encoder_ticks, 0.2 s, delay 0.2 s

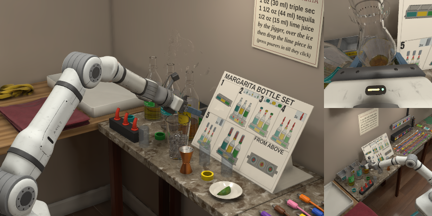R joints -37 46 76 -88 24 -77, 768 419 116, 85 13 -51, 14 -99 -1, 77. Torso joints 398. Base. Camera 23 -1228 865, 33 86 -38, 93 -36 0
1627,2576,2915,1052,2324,1174,77,398,0,0,2048

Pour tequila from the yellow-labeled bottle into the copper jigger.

1626,2567,2912,1079,2331,1149,67,398,0,0,2048
